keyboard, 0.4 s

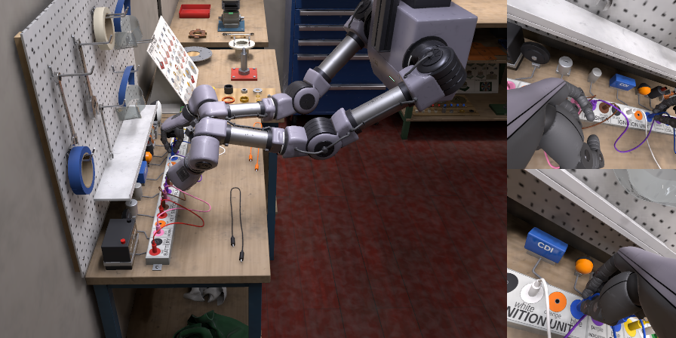R -269 936 1502, -7 100 -2, -98 -6 19, 1, tips 15 38 124, 21 55 126, 5 53 125, -11 41 61, -27 39 55. L -193 875 1285, 14 56 82, 84 -51 21, 10, tips 15 -29 108, 22 -64 110, 5 -44 74, -11 -40 66, -27 -38 59. Base. Camera 1000, 0 56 83, 100 0 0

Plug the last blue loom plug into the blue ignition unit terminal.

R> d5 f9 w1 x1
